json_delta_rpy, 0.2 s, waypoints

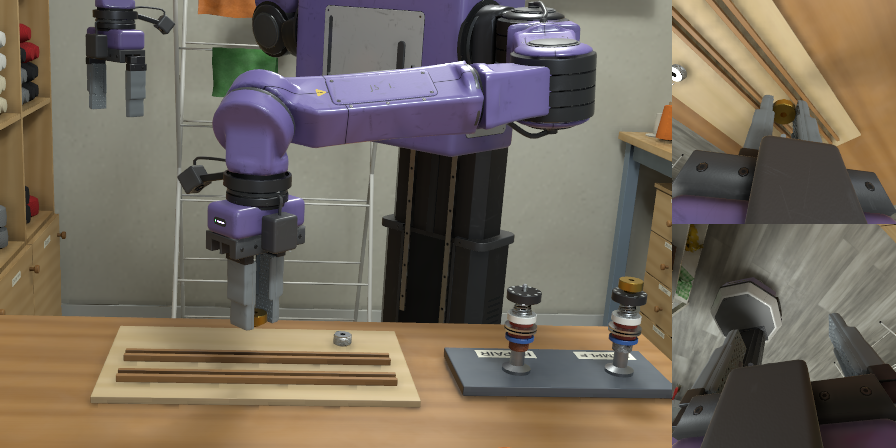R 362 -340 219, 0 0 -100, 0 -100 0, 94. L 596 256 84, -2 0 -100, 100 -3 -2, 24. Base. Camera 1221 926 420, -72 -65 -25, -68 73 5

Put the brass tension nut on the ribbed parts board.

{"right": {"position": {"x": -0.2, "y": 0.0, "z": -0.3}, "rotation": {"roll": 0.1, "pitch": 0.0, "yaw": 0.0}}, "left": {"position": {"x": 25.5, "y": -19.7, "z": -33.2}, "rotation": {"roll": 0.2, "pitch": -1.1, "yaw": -5.5}, "grip": 0.00}}
